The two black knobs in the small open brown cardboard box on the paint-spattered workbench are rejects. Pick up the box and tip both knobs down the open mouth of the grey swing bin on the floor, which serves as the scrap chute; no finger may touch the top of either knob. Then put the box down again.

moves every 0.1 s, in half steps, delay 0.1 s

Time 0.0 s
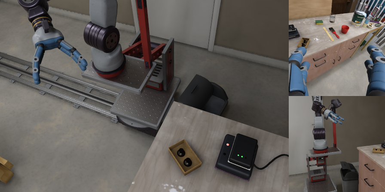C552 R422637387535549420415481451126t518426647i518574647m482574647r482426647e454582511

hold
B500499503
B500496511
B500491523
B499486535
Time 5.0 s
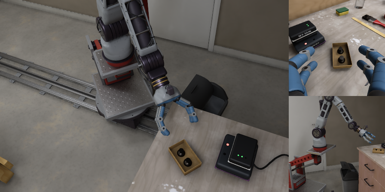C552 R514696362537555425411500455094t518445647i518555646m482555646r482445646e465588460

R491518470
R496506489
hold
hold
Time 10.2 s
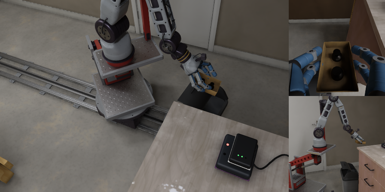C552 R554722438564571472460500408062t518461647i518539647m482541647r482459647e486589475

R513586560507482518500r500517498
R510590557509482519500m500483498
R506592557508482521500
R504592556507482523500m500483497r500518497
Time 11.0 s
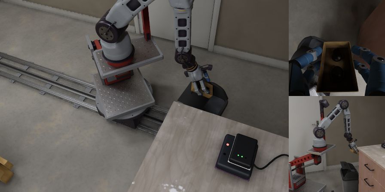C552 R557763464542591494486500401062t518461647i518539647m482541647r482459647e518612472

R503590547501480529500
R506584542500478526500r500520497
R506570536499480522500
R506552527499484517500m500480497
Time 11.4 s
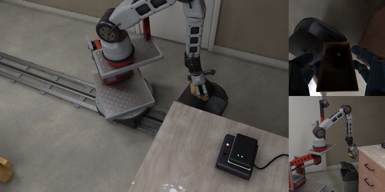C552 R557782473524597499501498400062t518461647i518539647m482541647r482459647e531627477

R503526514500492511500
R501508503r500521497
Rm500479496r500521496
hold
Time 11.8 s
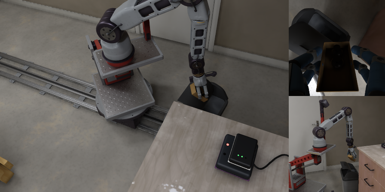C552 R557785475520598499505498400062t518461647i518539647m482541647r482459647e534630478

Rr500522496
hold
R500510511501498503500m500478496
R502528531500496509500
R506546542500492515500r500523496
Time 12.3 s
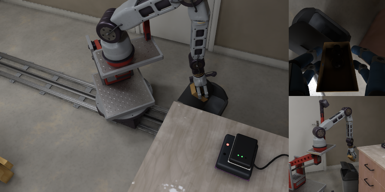C552 R558788478517599500506499400062t518461647i518539647m482541647r482459647e536632480

R514556539497484521500
R524556526495476522500m500477496
R530548511496470520500
R532538501496470520500
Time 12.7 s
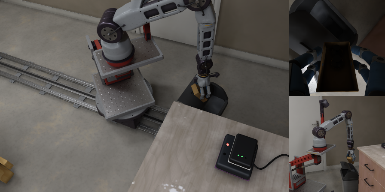C552 R562799484502600498523498403062t518461647i518539647m482541647r482459647e542644487

R531532498496470520500r500524496
R529528499495472522500m500476495r500524495
R526524500494474524500
R524518504491478525500r500525495
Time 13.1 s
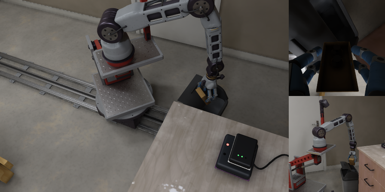C552 R567806483486599493543500410062t518461647i518539647m482541646r482459646e546654491

R519514506488480527500
R516512509485484529500
R518508510481488529500m500475495
R518506510481490529500
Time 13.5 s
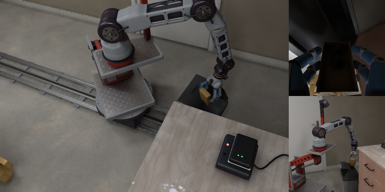C552 R571808485467592480553501416062t518461647i518539647m482541646r482459646e550665498

R518504510481494529500r500526495
R517506512478498530500
R519508513478500530500m500474495
R515508511482500527500
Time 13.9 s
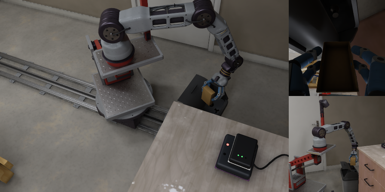C552 R574809487449579466555500417062t518461647i518539647m482541646r482459646e551682506

R512508507485500524500r500527495
R508506506488500517500
hold
Rm500473495
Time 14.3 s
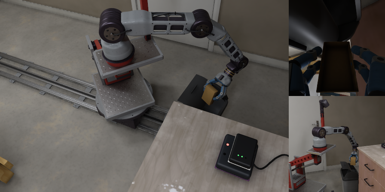C552 R576810488440569460555500417062t518461647i518539647m482541647r482459647e550695509

Rr500527494
Rm500473494r500528494
hold
hold
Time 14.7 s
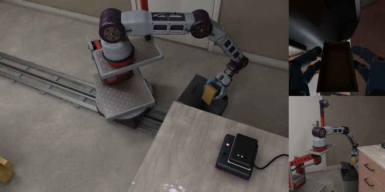C552 R575810488440569460555500417062t518461647i518539647m482541646r482460646e550695509

Rm500472494
hold
Rr500529494
hold
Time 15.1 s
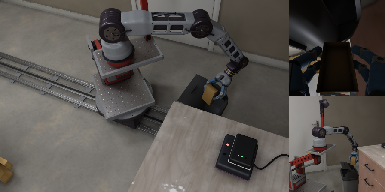C552 R575810488440569460555500417062t518461647i518539647m482540646r482460646e550695509

hold
Rm500471494
hold
Rr500530494
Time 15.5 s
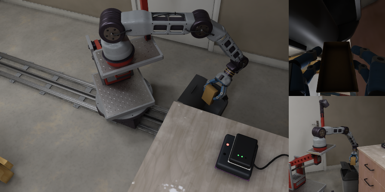C552 R575810488440569460555500417062t518461647i518539647m482540646r482460646e550695509

hold
R501498498t500498500i500502500m500472494r500528494
R501480487504508495500i500503500m500473494
R503458473508516486500t500498500
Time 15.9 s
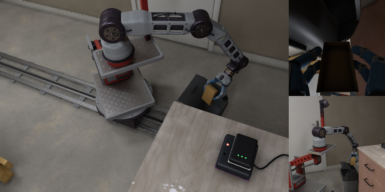C552 R575808487440571462554500416064t518460647i518540647m482541646r482460646e551693507

R503440462511522481500m500473495r500527495
R502434460512526477500
R501430457511528474500m500474495
R500428456509528474500r500526495
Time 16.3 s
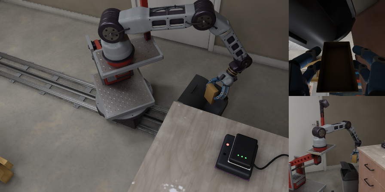C552 R576795479448583479537500407067t518459647i518542647m482541646r482460647e550669495

R497430457507528475500
R496430459507528475500
R496430459506526472500
R494430458504526471500m500475495
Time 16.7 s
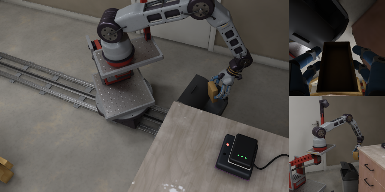C552 R576780470463593493518499402067t518459647i518542647m482541646r482460647e543646484

R492430459501526472500r500525495
R490430458501526472500
R488430458499526471500
R488430458498526471500
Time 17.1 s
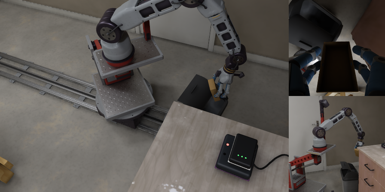C552 R575765461483599499498498400067t518459647i518542647m482541646r482460646e531627477

R488430458498524471500r500524495
R484430456495524472500m500476496
R483428455493524471500
R483428455491524470500
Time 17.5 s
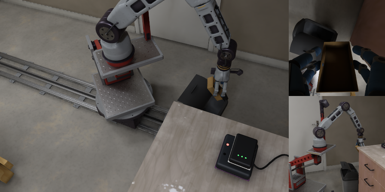C552 R572750451505600497479498402067t518459647i518542647m482541647r482460646e517610474

R481428453491522470500
R480428452491522470500r500523496
R478426451489522469500m500477496
R477426448487520470500
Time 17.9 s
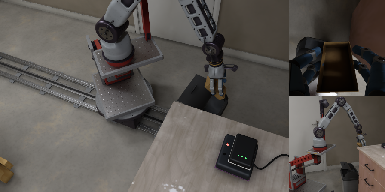C552 R568734441527595487462498407067t518459647i518542647m482541647r482460647e501598474

R475426448485520469500
R471426446485520469500
R468424442484518471500r500522496
R466424439484518471500
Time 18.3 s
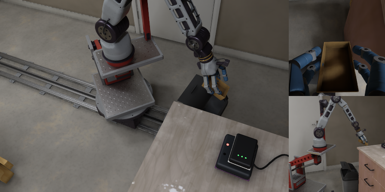C552 R563717429545585472449499414067t518459647i518542647m482541647r482460647e486589477

R463424436482518470500m500478496
R458424431482518472500
R453428429483520475500r500521496
R449434427482520477500
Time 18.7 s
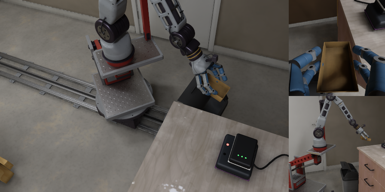C552 R554700414556570455438500422067t518459647i518542647m482541646r482459646e472583480

R444446423484520482500
R439458421486520487500m500479496
R436474417489522491500
R435490415492522494500r500521496
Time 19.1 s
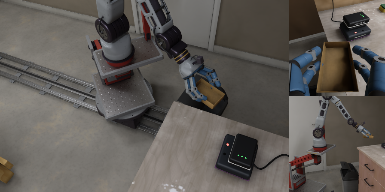C552 R541690396555558440427500432067t518459647i518542647m482541646r482459646e466581479

R436504411495520496500
R439512410496520498500
R446524409498518499500r500520497
R453532412500516500500m500480497
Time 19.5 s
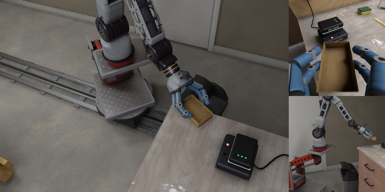C552 R530692379548556433419500442067t518459647i518542647m482541646r482459646e465583473

R464536423500512500500
R476532439499510502500
R487520464
R495506487r500519497
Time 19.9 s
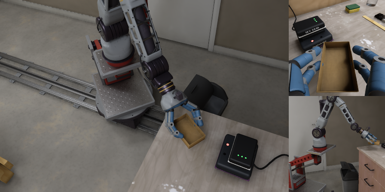C552 R522699363542556429414500449067t518459647i518542647m482541646r482459646e468589459

R498500499m500481497
hold
hold
hold
R495514481500502500500
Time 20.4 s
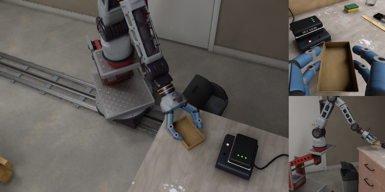C552 R522699363542556429414500449067t518459647i518542647m482541646r482459646e468589459

R491528461500504500500
R488538447500504500500m500482497
R488536447500504500500r500518497
R489540451
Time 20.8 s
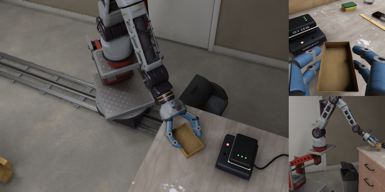C552 R520705354540556428413500451067t518459647i518542647m482541646r482459646e470595449

R492538464500502500500
R495538476
R499532487t500498500i500501500m500484498r500516498
R500524496t500495500i500505500m500488499r500512499
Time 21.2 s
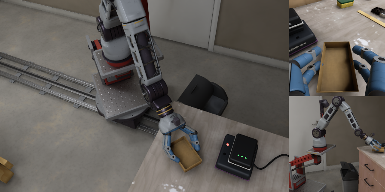C552 R519713347539556427412500452067t518459647i518542647m482541646r482459646e472600441

R500516500t500492500i500508500m500492500r500508500
Rt500490500i500511500m500498501r500502501
R500502500t500489500i500511500m500504501r500496501
Rt500489500i500511500m500510501r500490501
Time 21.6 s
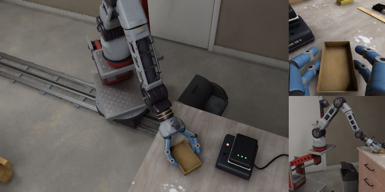C552 R519716347539556427412500452086t518449647i518551647m482542647r482458647e473602440

Rt500489500i500511500m500516501r500484501
Rt500490499i500510499m500519499r500481499
Rm500515498r500485498
Rt500497500
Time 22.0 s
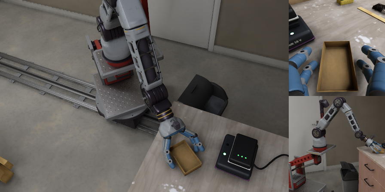C552 R519716347539556427412500452113t518435646i518564647m482560648r482440648e473602440

Ri500502500
hold
hold
R499492502
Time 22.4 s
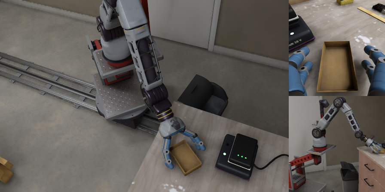C552 R519716347539556427412500452117t518433647i518567646m482566646r482434646e473602440

R498480504
R497464507
R493454512
R488444523
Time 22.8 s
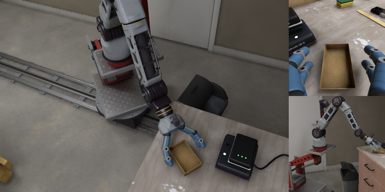C552 R518709349539556427412500452117t518433647i518567646m482566646r482434646e470597445

R484436532
R482440536
R481450533
R488468523
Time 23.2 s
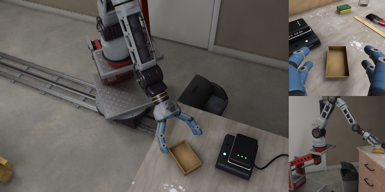C552 R514697356539556427412500452117t518433647i518567646m482566646r482434646e465589457

R495486511
hold
R500500500
hold
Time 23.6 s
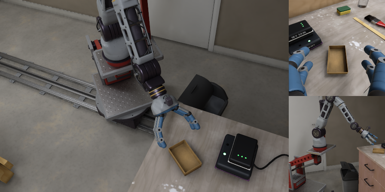C552 R513695357539556427412500452117t518433647i518567646m482566646r482434646e464588459

hold
hold
hold
hold
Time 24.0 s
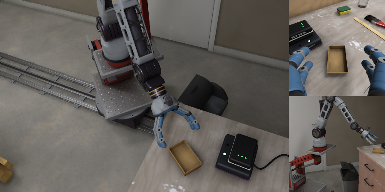C552 R513695357539556427412500452117t518433647i518567646m482566646r482434646e464588459

hold
hold
hold
hold
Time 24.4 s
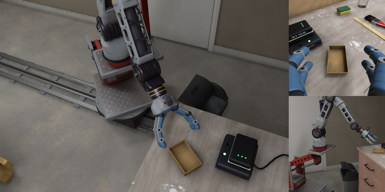C552 R513695357539556427412500452117t518433647i518567646m482566646r482434646e464588459

done
